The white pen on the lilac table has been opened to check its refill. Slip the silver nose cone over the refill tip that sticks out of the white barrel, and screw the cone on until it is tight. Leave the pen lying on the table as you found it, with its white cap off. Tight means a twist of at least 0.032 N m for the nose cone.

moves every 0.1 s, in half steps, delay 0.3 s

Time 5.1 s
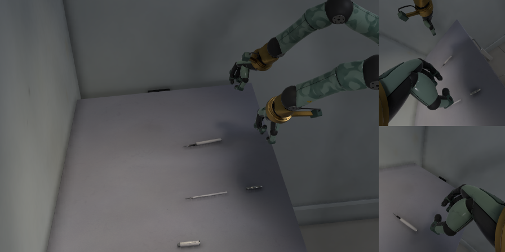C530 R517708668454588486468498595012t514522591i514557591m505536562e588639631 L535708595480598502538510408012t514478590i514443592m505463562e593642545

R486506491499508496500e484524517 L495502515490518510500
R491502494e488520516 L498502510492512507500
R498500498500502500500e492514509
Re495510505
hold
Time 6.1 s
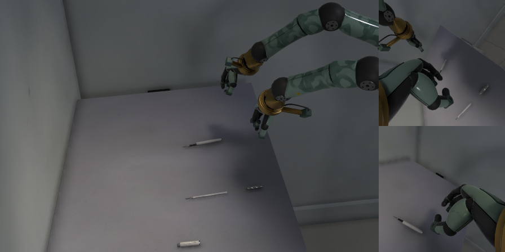C530 R511710666458590490477500597012t514522591i514557591m505536562e584645634 L531709601469595495517500401012t514478590i514443592m505463562e590647554

L505500497
hold
hold
R503500496
R503508496e495518505 L505508497e498518510
R504522499e495532505 L505524497e498532510
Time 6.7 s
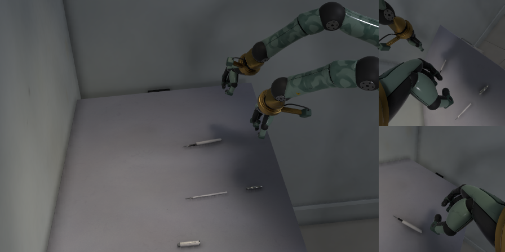C530 R511710666458590490477500597012t514522591i514557591m505536562e584644634 L531709601469595495517500401012t514478590i514443592m505463562e590647554

R504536499e495544505 L504536499e495546505
R503546496e493552503 L504546499e494554501
R503548496e493554503 L505550497e494556501
R504546499e493552503 L505546497e495554503
R506540499e495548503 L505540497e495550503
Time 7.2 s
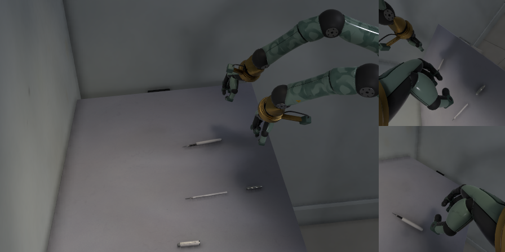C530 R511716666458590490477500597012t514522591i514557591m505536562e584649634 L531715601469595494517500401012t514478590i514443592m505463562e591652555

R504538499e495548505 L505538497e495550503
R504538499e495548505 L504538499e495550503
R504538499e495546505 L504538499e495550503
R505536497e497546505 L505536497e497548504
R505532497e499544506 L505532497e497546504
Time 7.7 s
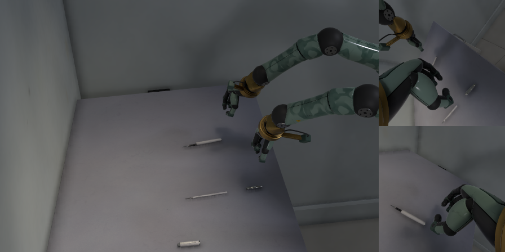C530 R511729666457590490477500597012t514522591i514557591m505536562e583662634 L531728601469595495517500401012t514478590i514443592m505463562e590664555

R502524498e499538506 L504524499e499542504
R502510498
L505502497
hold
hold
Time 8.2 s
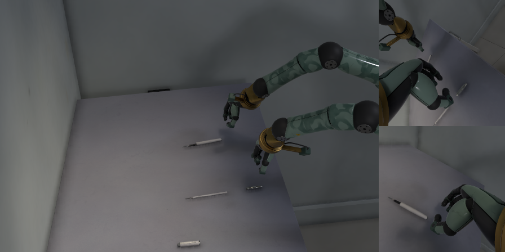C530 R511738666458590490477500597012t514522591i514557591m505536562e584672634 L531736601469595494517500401012t514478590i514443592m505463562e591674555

hold
R490528498
R476554497500498500500
R472560496
R477554495
R485542495
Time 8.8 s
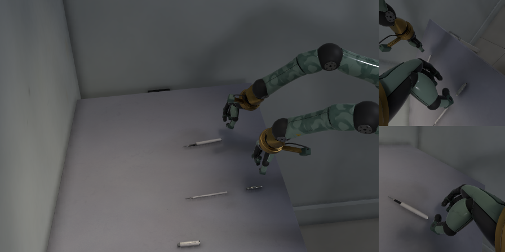C530 R510740666458590490477500597012t514522591i514557591m505536562e582674634 L531736601469595495517500401012t514478590i514443592m505463562e591674555

R491528496
R498512498
hold
R502508498
Ri499500501
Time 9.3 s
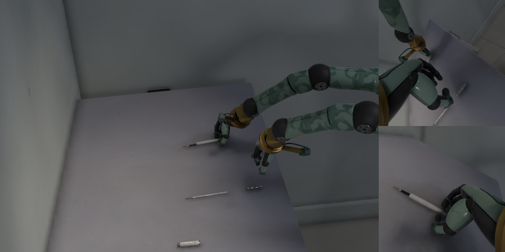C530 R503752665458590489476500597011t514522590i515557591m505536562e578689637 L531736601469595495517500401012t514478590i514443592m505463562e591674555

hold
hold
R504506499
R504504499t500503501i500497501
Rt500504501i500496501
Ri500496501
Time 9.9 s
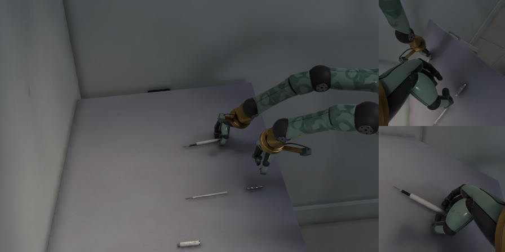C530 R503752665457590489476500597011t514523590i514557591m505536562e577690638 L531736601469595495517500401012t514478590i514443592m505463562e590675555

R504504499t500503500i501496500
Ri501495500
Rt500502500
Rt499502500i500496500
R504502499t499502501i500496501
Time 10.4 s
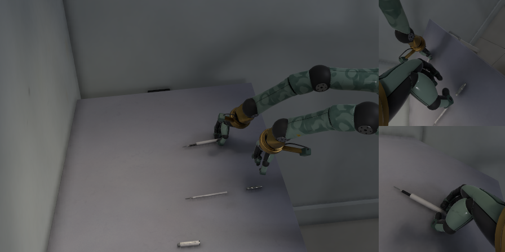C530 R503752665458590489476500597005t515526590i515552591m505536562e577690637 L531736601469595495517500401012t514478590i514443592m505463562e590675555

Rt499503501i500496501
Rt500499500i499500500
Rt500502498i500499498m500500499
Rt500503498i501497497m500500497
hold
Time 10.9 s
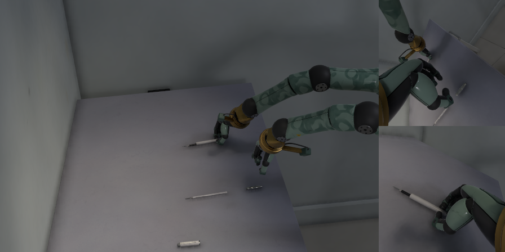C530 R503752665457590489476500597001t515528591i515547592m505536562e577690637 L531736601469595495517500401012t514478590i514443592m505463562e590674555

R507502497t500504499m500500497e500512492
Ri500497499m500500497e499516485
Re500520482
hold
Rm500500497e502522482
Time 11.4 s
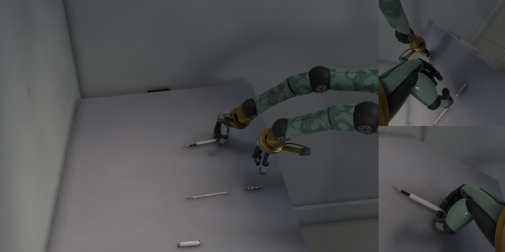C530 R503753665457590489476500597000t515529589i516546590m505536559e577690636 L531736601469595494517500401012t514478590i514443592m505463562e591674555

hold
R504502499e499528487
Rm500500498e499532485
Re501528488 L502500498
Re500528490
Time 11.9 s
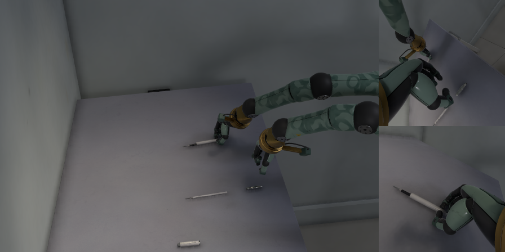C530 R503753665458590489476500597000t515529589i516546590m505536555e578693632 L531736601469595495517500401012t514478590i514443592m505463562e591674555

Rm500501499e501528488
Re500528490
R515500497500500502500e505524477 Le498506502
R538496494
R562496488
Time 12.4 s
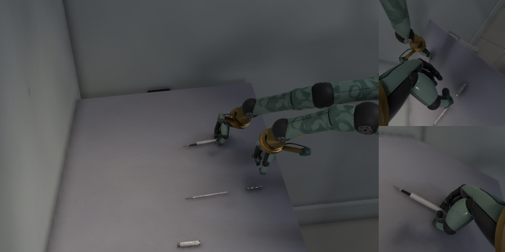C530 R503753665458590489476500597000t515529589i516546590m505537553e578698628 L531736601469595495517500401012t514478590i514443592m505463562e591675555

R578496488e520440461
R584496487e521428480
R580498488e519430498
R573500491
R561500492
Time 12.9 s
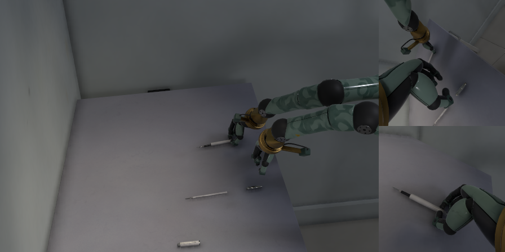C530 R516752663457589489476500597000t515529590i516546591m505537553e582690617 L531736601470595495517500401012t514478590i514443592m505463562e591674555

R546498493500500498500e509476508
Re504498493
R511500498
R504500499t500502499i500497499
Rt500501500i500498500m500500501
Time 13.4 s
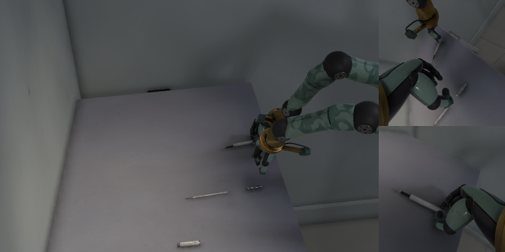C530 R531752660457590489476500597000t515529590i516546591m505537553e586673622 L531736601469595494517500401012t514478590i514443592m505463562e591674555

Ri500499500
Rt500501500i500500499m500500501
Rt500499499i500501499m500500499
Rt500498499i500502499m500500499
Rt500496500i500504500
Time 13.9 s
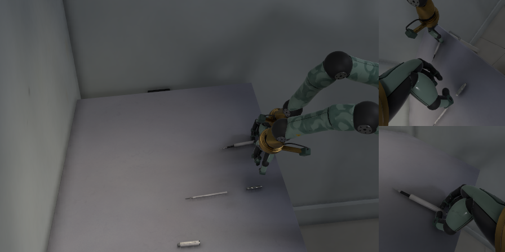C530 R531752660457590489476500597001t515529590i516547592m505537554e586673621 L531736601469595494517500401012t514478590i514443592m505463562e591674555

Rt500494500i499508500m500500501
Rt500495501m500499505
Ri499505501m500498506
Rm500499506
Rm500500505
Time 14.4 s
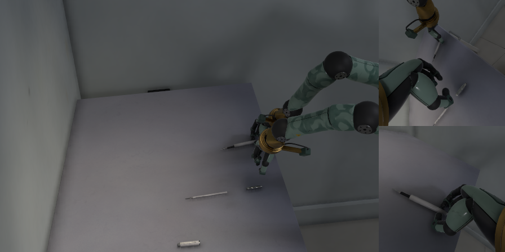C530 R531752660457590489476500597008t515524590i515553591m505537553e586673621 L531736601469595495517500401012t514478590i514443592m505463562e591674555

Ri500501500
Re496500511
Re495494523
Re495492532
Re496492540
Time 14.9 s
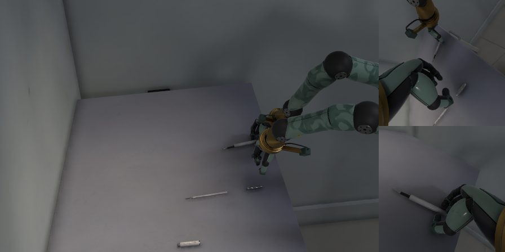C530 R531752660457590489476500597011t515522590i514556592m505536562e586673621 L531736601469595495517500401012t514478590i514443592m505463562e591674555

Re494492548
R504486499e501486535
R504462499e513478507
R504452499e519474498
R504456499e518478502
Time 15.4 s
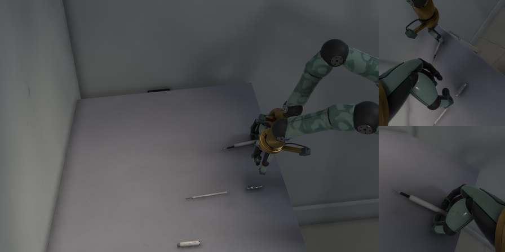C530 R531752660457590489476500597011t515522590i514557591m505536562e586669632 L531736601469595495517500401012t514478590i514443592m505463562e591674555

R504472499
R504488499
hold
hold
hold
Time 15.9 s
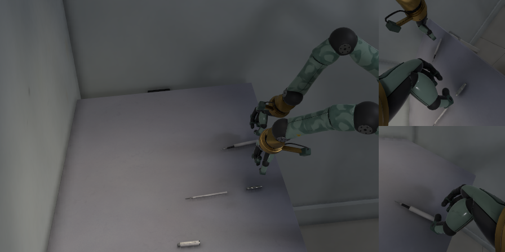C530 R531742660457590489476500597011t515522590i514557591m505536562e591662633 L531736601469595495517500401012t514478590i514443592m505463562e591674555

hold
R493504496504498489500 L500514498
R481508492509496477500 L495530497500502500500
R478512489509496469500 L489540496
R476514489509494465500 L489542496
R475512491509494465500 L493540496
